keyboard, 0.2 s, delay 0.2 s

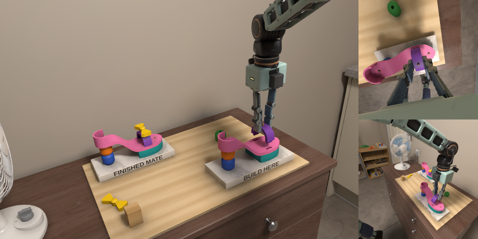R 216 423 759, 0 100 0, 88 0 47, 27. Base. Camera 1444, -4 46 89, 100 8 0

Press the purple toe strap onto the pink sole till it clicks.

> x9
